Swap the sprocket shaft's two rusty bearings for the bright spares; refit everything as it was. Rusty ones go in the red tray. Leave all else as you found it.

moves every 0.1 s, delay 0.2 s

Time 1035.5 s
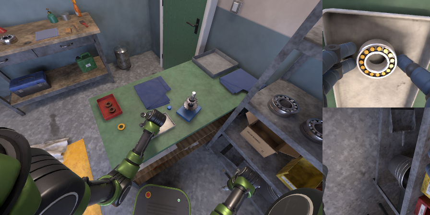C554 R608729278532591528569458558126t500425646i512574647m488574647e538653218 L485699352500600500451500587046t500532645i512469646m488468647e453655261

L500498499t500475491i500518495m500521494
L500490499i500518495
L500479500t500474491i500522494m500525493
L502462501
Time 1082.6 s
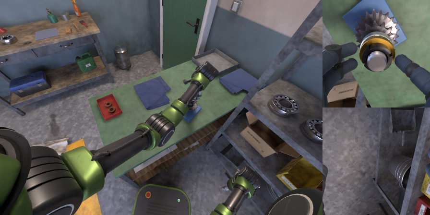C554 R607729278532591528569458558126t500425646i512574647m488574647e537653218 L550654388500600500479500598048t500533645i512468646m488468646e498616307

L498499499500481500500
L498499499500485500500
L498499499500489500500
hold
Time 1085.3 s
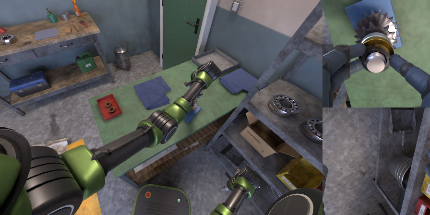C554 R607729278532591528569458558126t500425646i512574647m488574647e537653217 L550654388501600500467500594029t500525644i512478646m488478646e498614308

L498499498500507500500m500521492
L498499498500506500500
L498499498500505500500
L498499498500505500500
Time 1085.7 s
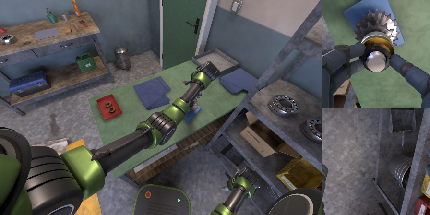C554 R607729278532591528569458558126t500425646i512574647m488574647e537653217 L550654388501600500478500597029t500525644i512478646m488479646e498616307

L498499498500506500500
L497499498500506500500
L497499498500506500500
L497499499500505500500
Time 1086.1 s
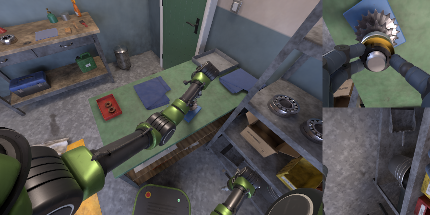C554 R607729278532591528569458558126t500425646i512574647m488574647e537653217 L550654388500600500483500599029t500525644i512478646m488479646e497617307

L497499498500505500500
L498499498500505500500
L498499498500505500500
L498499498500506500500
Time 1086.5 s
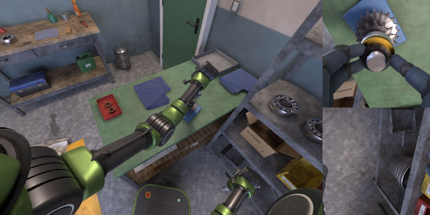C554 R607729278532591528569458558126t500425646i512574647m488574647e537653217 L550654388501600500488500599029t500525644i512478646m488479646e496617307

L497499498500506500500
L497499498500506500500
L497499499500505500500
L497499499500505500500
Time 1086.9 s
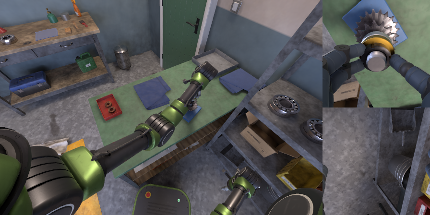C554 R607729278532591528569458558126t500425646i512574647m488574647e537653217 L550654388501600500493500600029t500525644i512478646m488479646e496618307

L497499498500505500500
L497499498500506500500
L497499498500506500500
L497499498500506501500
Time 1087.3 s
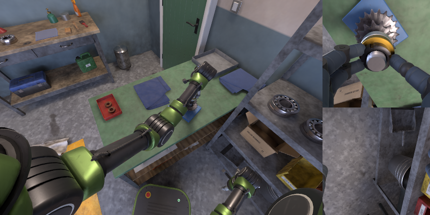C554 R607729278532591528569458558126t500425646i512574647m488574647e537653217 L550654388501600500497500600029t500525644i512478646m488479646e495619307

L497499498500506500500
L497499498500506500500
L497499498500506500500
L498499499500499500500
